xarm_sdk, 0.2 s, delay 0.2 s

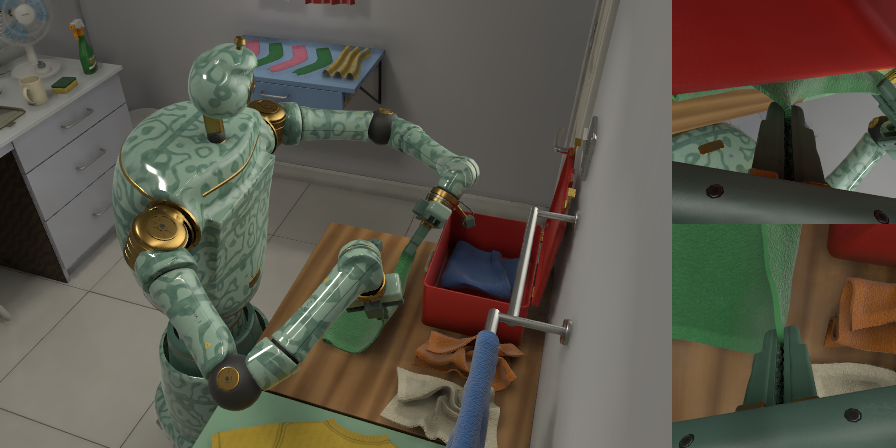R 516 -114 123, 9 38 -92, 93 30 21, 3. L 522 95 124, -37 -70 -62, 34 -72 61, 3. Base. Camera 752 -948 1026, -29 74 -61, 94 34 -4
right.set_servo_cartesian([515.7, -113.5, 122.5, 167.0, -19.3, 112.2])
right.set_gripper_position(23)
left.set_servo_cartesian([522.4, 94.7, 124.3, 135.4, 29.8, -1.0])
left.set_gripper_position(22)
base.move(0.0, 0.0, 0.0)

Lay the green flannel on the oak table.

right.set_servo_cartesian([501.3, -114.2, 119.2, 160.4, -18.8, 113.9])
right.set_gripper_position(21)
left.set_servo_cartesian([509.4, 96.2, 121.5, 135.6, 18.6, -0.8])
left.set_gripper_position(16)
base.move(0.1, 0.0, 0.0)
